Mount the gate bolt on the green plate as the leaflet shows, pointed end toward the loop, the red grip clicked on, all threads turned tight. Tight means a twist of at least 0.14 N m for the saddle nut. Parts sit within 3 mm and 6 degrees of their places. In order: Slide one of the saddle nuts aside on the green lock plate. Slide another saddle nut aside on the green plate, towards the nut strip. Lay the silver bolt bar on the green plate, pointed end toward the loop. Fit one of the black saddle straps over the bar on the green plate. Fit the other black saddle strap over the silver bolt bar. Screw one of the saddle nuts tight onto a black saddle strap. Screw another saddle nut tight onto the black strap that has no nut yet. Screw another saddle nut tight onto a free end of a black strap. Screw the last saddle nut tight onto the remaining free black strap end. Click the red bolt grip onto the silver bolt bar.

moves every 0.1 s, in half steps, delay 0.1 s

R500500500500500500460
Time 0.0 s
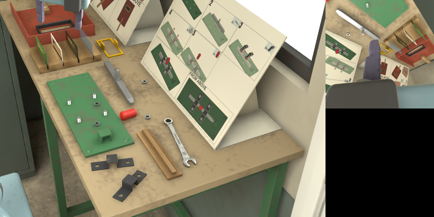C536 R456625494486598515401485508072e417570419

R503512501502496499460
R507532506506490499460
R512558508511482500462
R517580510514474498500
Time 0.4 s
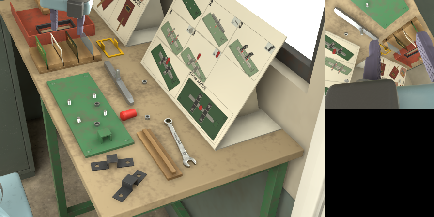C536 R457630495486597518401485502038e417570419

R521590513515472495500
R521592513517472495500
R519594513519470494500
R519594513519470494500
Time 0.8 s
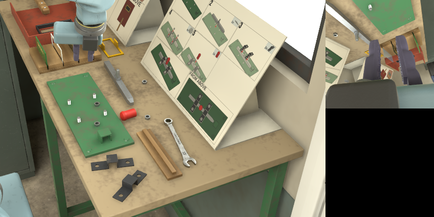C536 R461650497484595527403489479020e421571424

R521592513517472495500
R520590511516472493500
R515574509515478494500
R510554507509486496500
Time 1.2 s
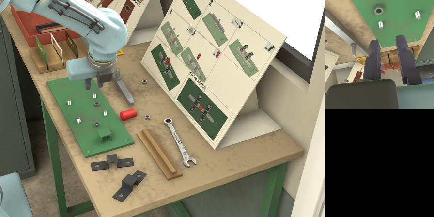C536 R465670500481592535409498458020e430574432

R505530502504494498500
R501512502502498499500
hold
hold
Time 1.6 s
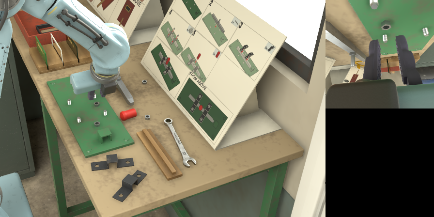C536 R466675501481591537411500454020e435575435

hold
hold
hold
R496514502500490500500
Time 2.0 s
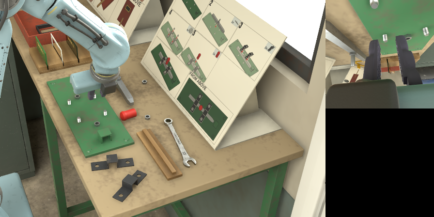C536 R466675501481591537411500454020e435575435

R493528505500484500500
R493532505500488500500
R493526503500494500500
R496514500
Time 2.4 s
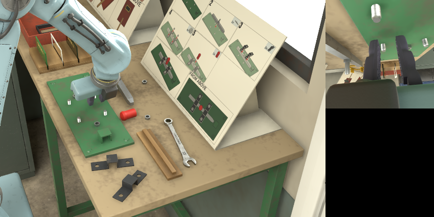C536 R465681502478591536415500447020e438577438

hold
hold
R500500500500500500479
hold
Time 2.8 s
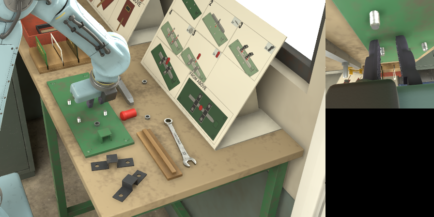C536 R465682502478591536415500447020e439577439

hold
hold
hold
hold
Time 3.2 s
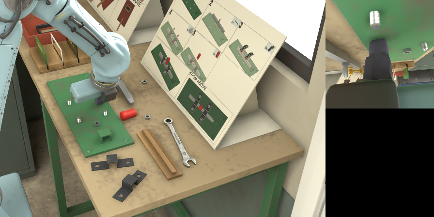C536 R464682502478591536415500447000e439577439

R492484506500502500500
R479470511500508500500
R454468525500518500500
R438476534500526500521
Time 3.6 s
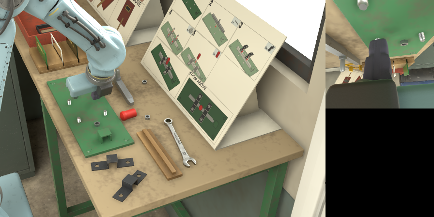C536 R461678503479591537413500450000e436576438

R443488529500522500500
R464500518500514500500
R486504508
hold
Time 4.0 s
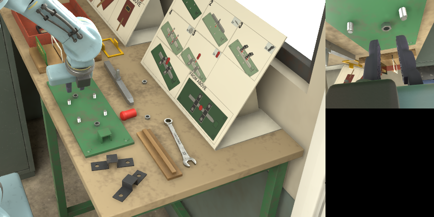C536 R451676508485591539407500463021e428574436

hold
R500500500
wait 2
R497510503500486500500
R496520506500472500500
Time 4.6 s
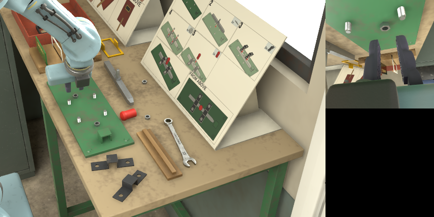C536 R451676509484591539408500462021e428574436

R496528506500472500500
R495530502501480502500
R496518502500490500500
R500506500500496500500
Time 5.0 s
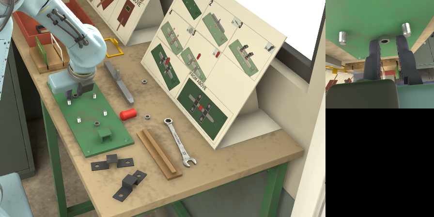C536 R450682510477591535416500446021e433577441

R498500501
R501500502500500500479
hold
R500500500
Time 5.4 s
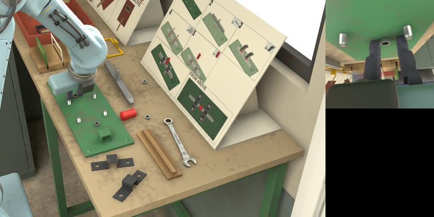C536 R450682510477591535417500445018e434577442

hold
hold
hold
hold
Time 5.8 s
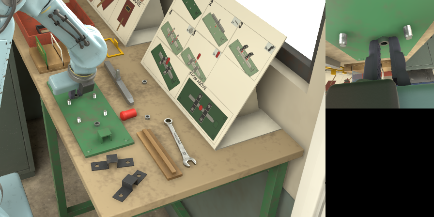C536 R450682510477591535417500445012e434577442

hold
R504488505500508500500
R508478509497520499500
R518482521497538499500
R527492532497554499500
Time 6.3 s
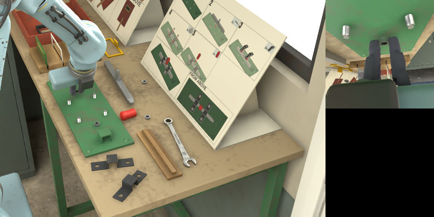C536 R451679511481591536411500454012e432576441

R533500536500562500500
R532500534504564498500
R524508524504548500500
R513516514503528501500
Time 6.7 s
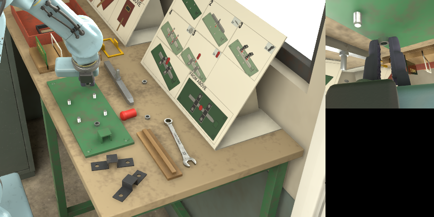C536 R457679519499591541400500497012e429577445

R507516506
R501510502500504500500
R500504500
hold
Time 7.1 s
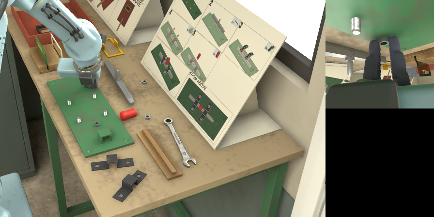C536 R459682520502591542400500506012e429578448

hold
hold
R500500500500500500510
R500500500500500500507
hold
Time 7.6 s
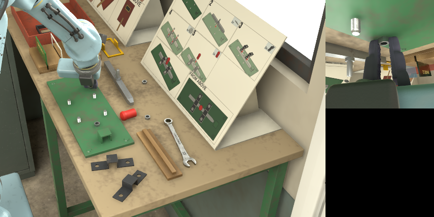C536 R459682520502591542400500506014e429578448

hold
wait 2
R503478492
R507458477500498500500
R515462441499496498500
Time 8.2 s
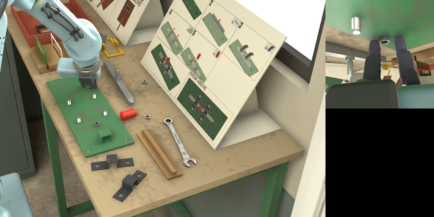C536 R459680520502591542400499506019e428578447

R523480407497494499500
R523490394497494499500
R522492392497494499500
R523492394496494502500
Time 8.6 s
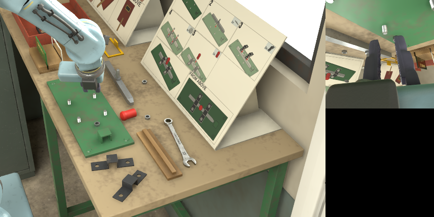C536 R463674502501591541400500502019e425573433

R522494396496496502500
R517508425497496499500
R509522457
R505520482
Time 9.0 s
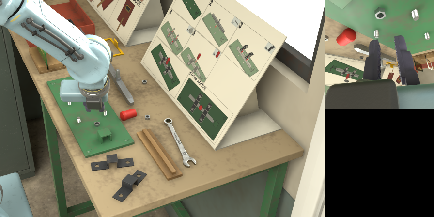C536 R468674482500592540400500498019e423571423

hold
hold
hold
R499514503
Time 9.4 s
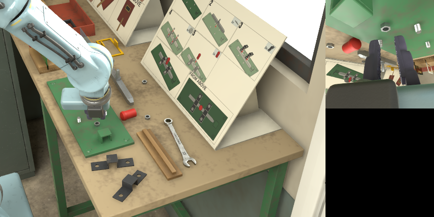C536 R469676479500592539400501498019e424571423

R498526505
R498528505499500503500
R497522503
R498514501500500500500
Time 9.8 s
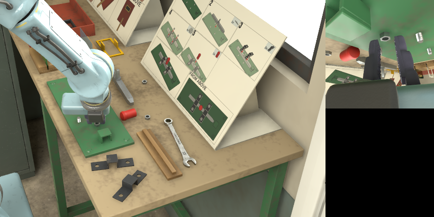C536 R468681480499592539400499498019e426572426

hold
hold
R502500499500500500481
hold
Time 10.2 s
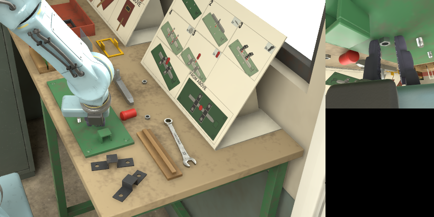C536 R468682480499592539400500498019e427572427

R500500500
hold
hold
hold
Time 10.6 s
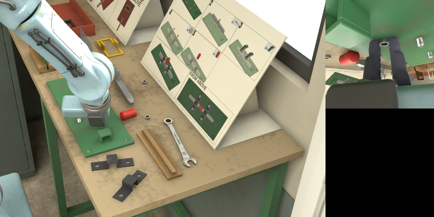C536 R468682480499592539400500498012e427572427

R507486497500502500500
R521476493500504500500
R545482483500508500500
R564498476500510500500
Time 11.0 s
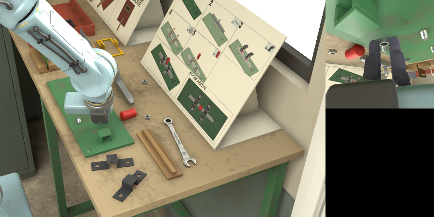C536 R471679479500592539400500500012e426572426

R553510481500508500500
R530516489500506500500
R513516494
R504512498
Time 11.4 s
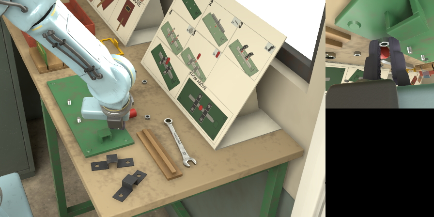C536 R481681476502592539400499506012e432573428

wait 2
R500500500
hold
R500500500500500500510
R500500500500500500507
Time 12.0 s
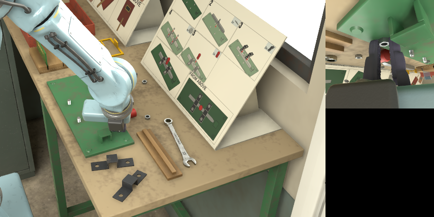C536 R481682476502592539400500506012e433574429

hold
hold
hold
hold
R501478508500498500500
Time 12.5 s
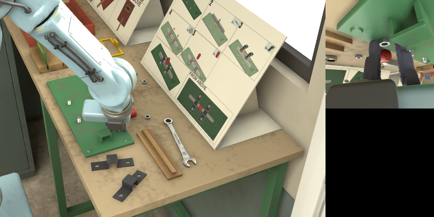C536 R481682476502592539400500506019e433574429

R501456522500494500500
R498458555502486499500
R497470589503476501508
R495478607503472501500
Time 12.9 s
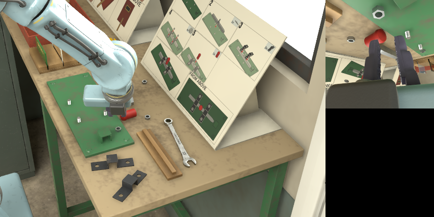C536 R481675484499592540400500498019e430573429

R494480610505472502500
R494480610507472501500
R495482607507472501500
R493480608507470501500
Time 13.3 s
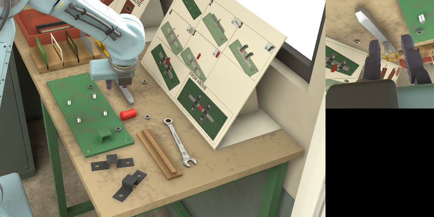C536 R479670508489590542403499476027e435577439

R494484601506472499500
R496500571506482499500
R496516541504490500500
R501514517
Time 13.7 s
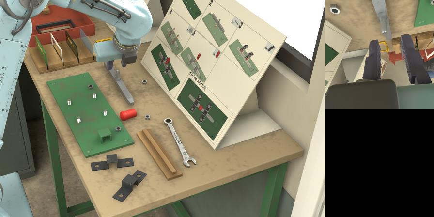C536 R477669527481589543408500460027e441582450

hold
hold
hold
hold
R498516501
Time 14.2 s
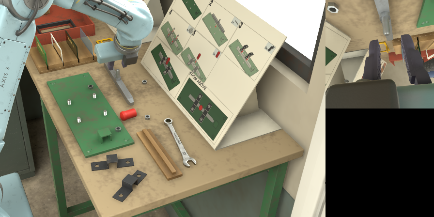C536 R478670528481588543409500460027e442583452

R495534504
R496546506
R497546503
R499544503
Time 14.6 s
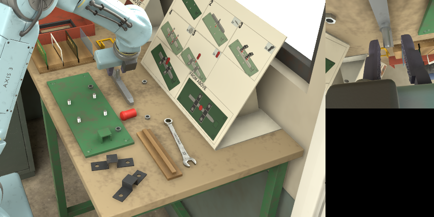C536 R477676529481588543409500460027e444585454

R499536503
R498520501
hold
hold
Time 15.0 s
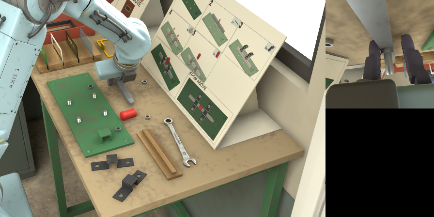C536 R476684529481588543409500460027e446588457

R500498500500500500473
hold
hold
hold
